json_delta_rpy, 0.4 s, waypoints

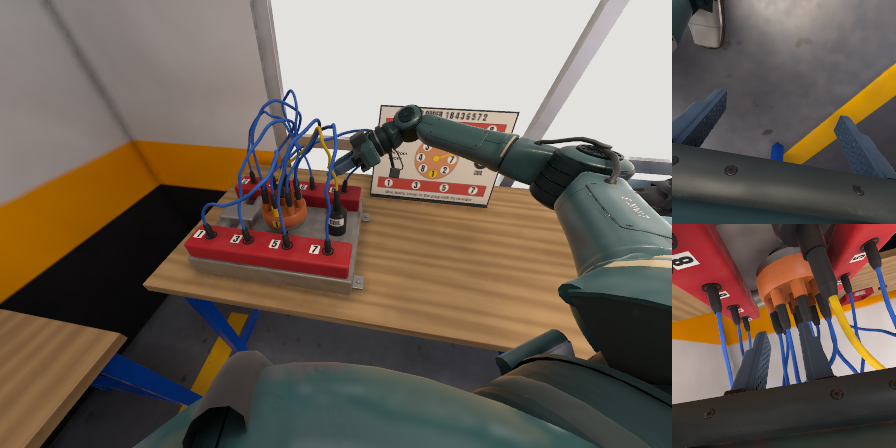R 596 -196 1024, 26 79 -55, -92 37 9, 30. L 54 376 424, -1 -2 -100, 1 100 -2, 110. Base. Head -20 43. Camera 110 -27 1319, 69 -25 -68, -34 -94 0

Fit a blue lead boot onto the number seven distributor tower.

{"right": {"position": {"x": -41.7, "y": -61.4, "z": -5.7}, "rotation": {"roll": -3.5, "pitch": -0.9, "yaw": 11.1}, "grip": 0.63}, "left": {"position": {"x": -0.2, "y": 0.1, "z": 0.6}, "rotation": {"roll": 0.1, "pitch": -0.2, "yaw": 0.0}}, "base": {"forward": 0.3, "left": 0.8, "turn_left": 0.1}}
